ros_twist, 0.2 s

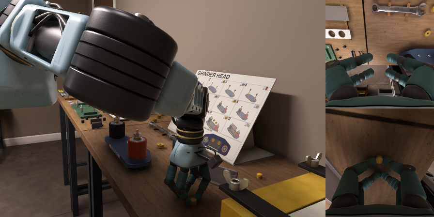R 367 -305 14, 0 0 -100, -99 -13 0, 10, tips 18 -14 131, 19 13 130, -19 9 129, -19 -7 129. L 423 261 206, 0 -1 -100, 2 -100 1, 24, tips 19 20 109, 19 -20 109, -19 -19 109, -19 20 109. Base. Camera 62 -745 334, 46 86 -21, 88 -47 3

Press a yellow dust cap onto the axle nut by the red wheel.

right_twist: {linear: {x: 0.001, y: 0.000, z: 0.015}, angular: {x: 0.00, y: 0.00, z: 0.00}}
right_gripper: {position: 0.000}
right_thumb: {thumb_x: 0.000, thumb_y: 0.000, thumb_z: 0.000}
right_index: {index_x: 0.000, index_y: -0.007, index_z: -0.002}
right_middle: {middle_x: 0.000, middle_y: -0.009, middle_z: 0.001}
right_ring: {ring_x: 0.000, ring_y: 0.000, ring_z: 0.000}
left_twist: {linear: {x: 0.000, y: 0.000, z: 0.000}, angular: {x: 0.00, y: 0.00, z: 0.00}}
left_gripper: {position: 0.024}
left_thumb: {thumb_x: 0.000, thumb_y: 0.000, thumb_z: 0.000}
left_index: {index_x: 0.000, index_y: 0.000, index_z: 0.000}
left_middle: {middle_x: 0.000, middle_y: 0.000, middle_z: 0.000}
left_ring: {ring_x: 0.000, ring_y: 0.000, ring_z: 0.000}
cmd_vel: {linear: {x: 0.000, y: 0.000}, angular: {z: 0.00}}
